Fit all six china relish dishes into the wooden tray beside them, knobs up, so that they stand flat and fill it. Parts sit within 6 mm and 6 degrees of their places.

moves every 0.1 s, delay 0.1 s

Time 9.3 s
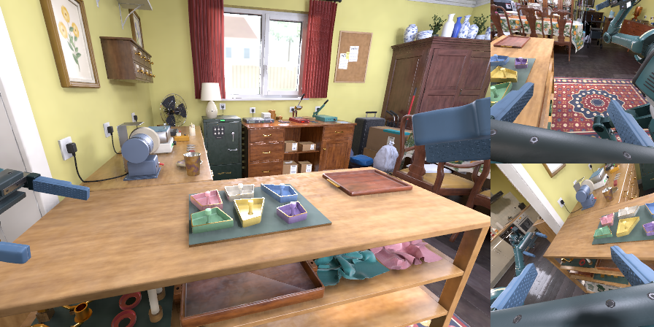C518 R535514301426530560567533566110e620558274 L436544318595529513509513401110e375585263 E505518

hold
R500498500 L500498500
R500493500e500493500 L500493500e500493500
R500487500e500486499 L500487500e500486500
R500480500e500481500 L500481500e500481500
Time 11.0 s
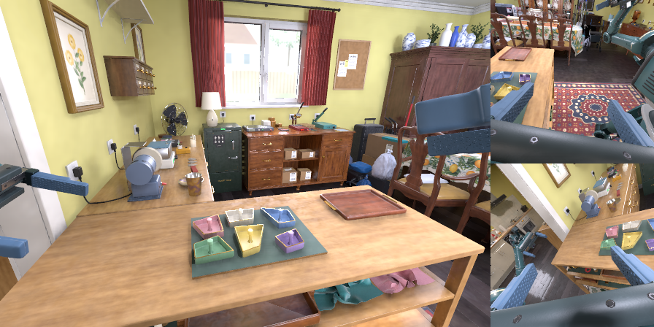C518 R535512301426530560567533566110e619557275 L436542318595529513509513401110e374585264 E505518

R500485500e501484498 L500485500e501484499
R500491500e501490497 L500491500e502490498
hold
R500499500
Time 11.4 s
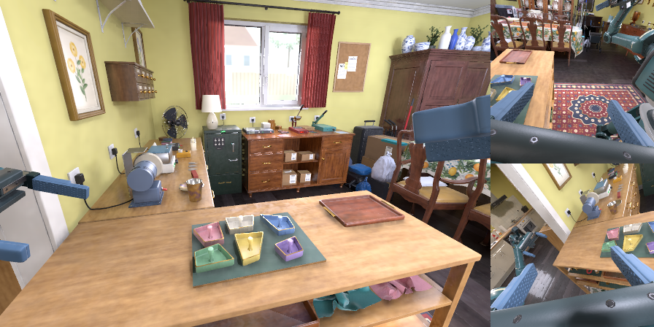C518 R535514301426530560567533566110e620558274 L436543318595529513509513401110e375585263 E505518

hold
hold
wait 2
B500498503
B501494508
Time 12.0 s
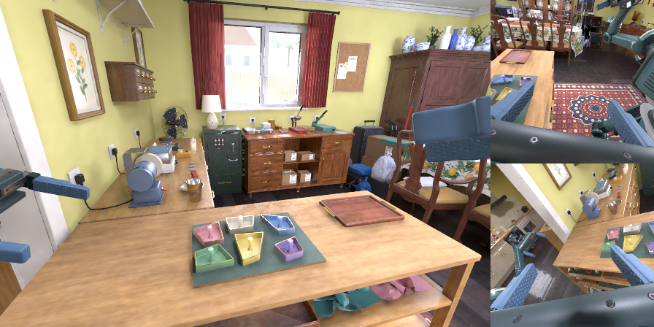C518 R535513301426530560567533566110e620558274 L436543318595529513509513401110e375585263 E505518

B502491514
B502488518
B502485523
B503482527
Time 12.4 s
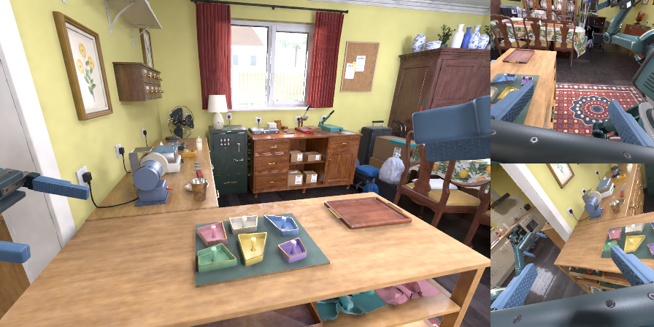C518 R535513301426530560567533566110e620558274 L436543318595529513509513401110e375585263 E505518

B504480531
B504477535
B505474540
B505472543
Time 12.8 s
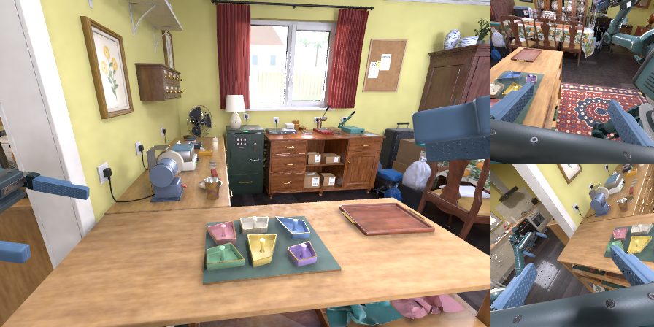C518 R535513301426530560567533566110e620558274 L436543318595529513509513401110e375585263 E505518

B506470546
B506468549
B507466552
B507465554
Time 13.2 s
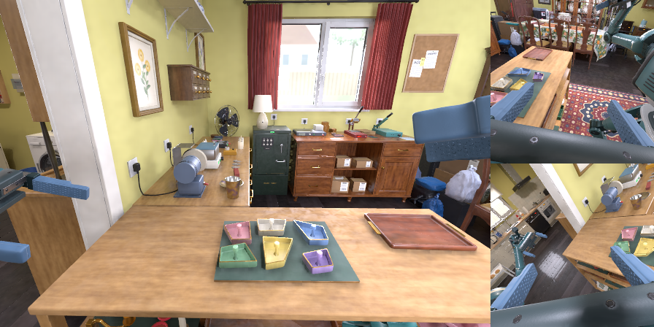C518 R535513301426530560567533566110e620558274 L436543318595529513509513401110e375585263 E505518

B507464555
B507463557
B508462558
B508461560
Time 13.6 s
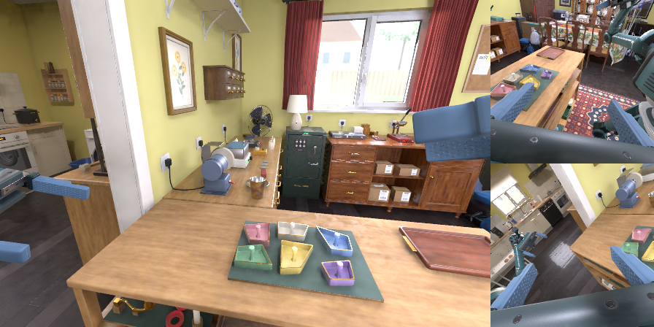C518 R535513301426530560567533567110e620558274 L436543318595529513509513401110e375585263 E505518

B508461560
B508461560
B508462559
B508462558
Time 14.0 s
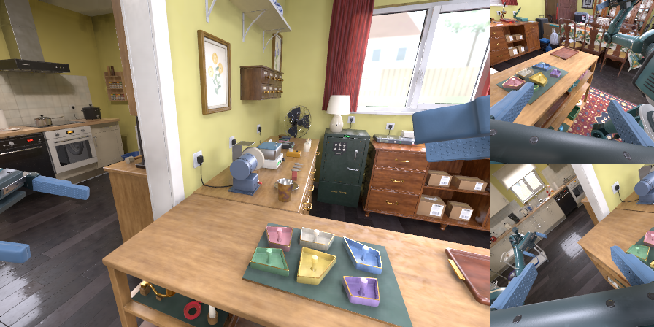C518 R535513301426530560567533567110e620558274 L436543318595529513509513401110e375585263 E505518

B507463557
B507464556
B507465554
B507466552
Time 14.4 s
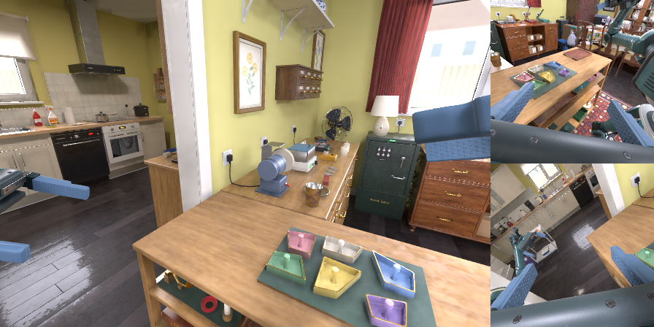C518 R535513301426530560567533567110e620558274 L436543318595529513509513401110e375585263 E505518

B506468549
B506470546
B505473542
B505475539
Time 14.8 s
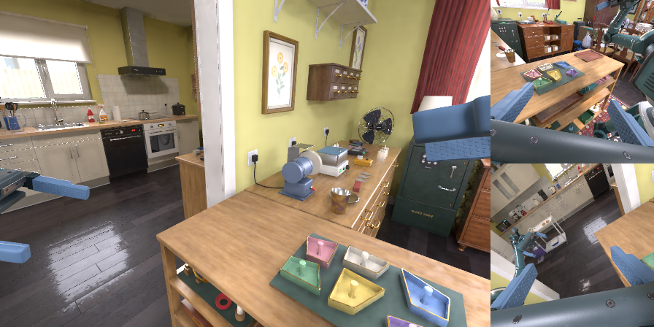C518 R535513301426530560567533567110e620558274 L436543318595529513509513401110e375585263 E505518

B504477535
B503479531
B503483526
B502486522
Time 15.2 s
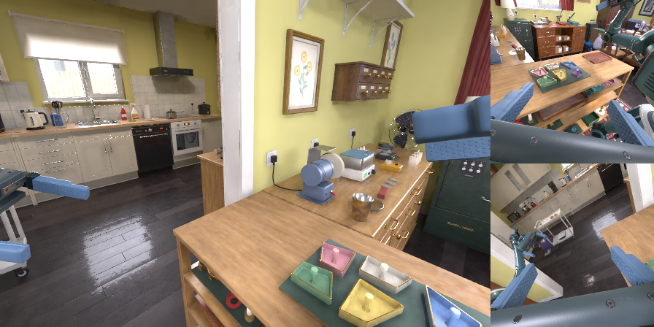C518 R535513301426530560567533566110e620558274 L436543318595529513509513401110e375585263 E505518

B502489517
B501492513
B501495508
hold
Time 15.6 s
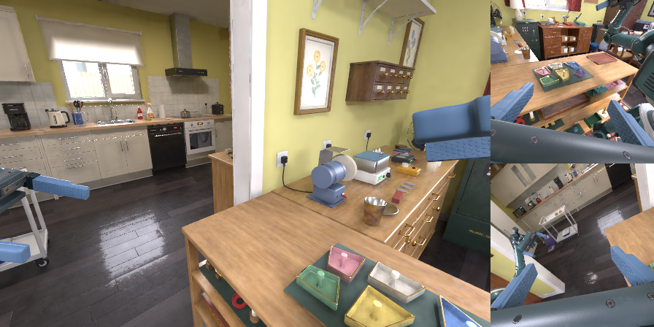C518 R535513301426530560567533567110e620558274 L436543318595529513509513401110e375585263 E505518

hold
hold
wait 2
E498501
E483506
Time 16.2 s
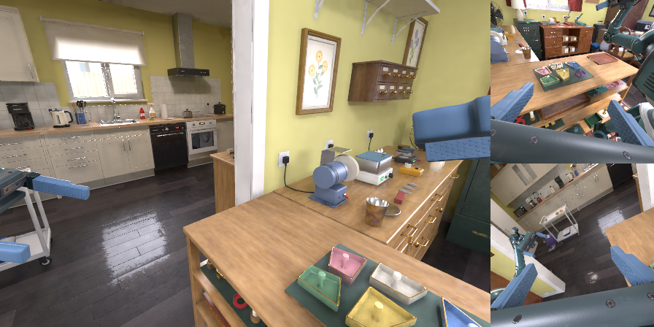C518 R535513301426530560567533566110e620558274 L436543318595529513509513401110e375585263 E505518

E455517
E421530
E390542
E369549
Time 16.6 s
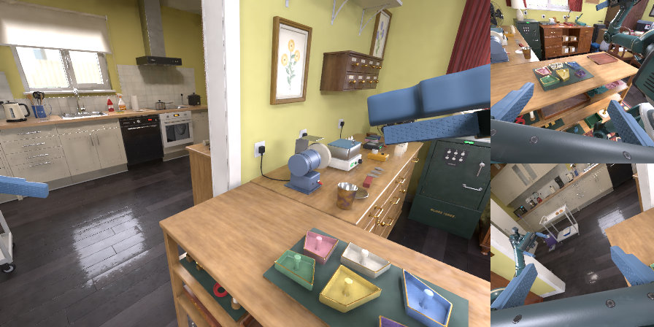C522 R524512306418530548556533576110e612556292 L423542308592529527524513404110e371584244 E496522

E362552
E369549
E390542
E423529
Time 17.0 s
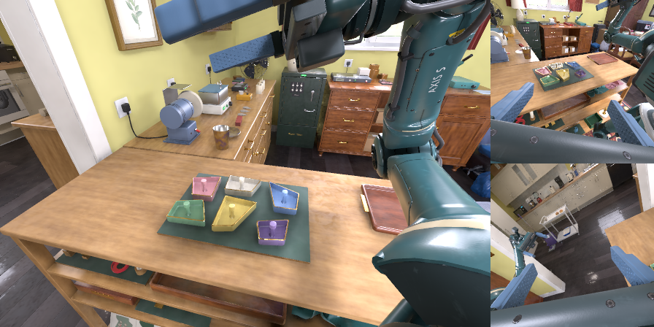C534 R479508309405530496506533594110e560552345 L393538256563529572572513432110e384580174 E463534

hold
hold
hold
hold
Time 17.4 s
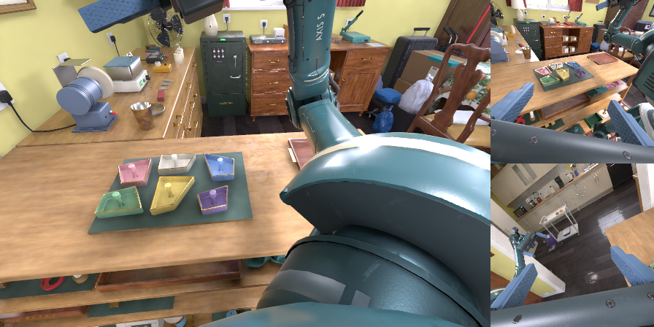C540 R459506302409530471481533593110e529550358 L391536228542529586588513453110e403578148 E448540

hold
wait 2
R495507505500503498489
R489515512501506496477
R481526520502509494500
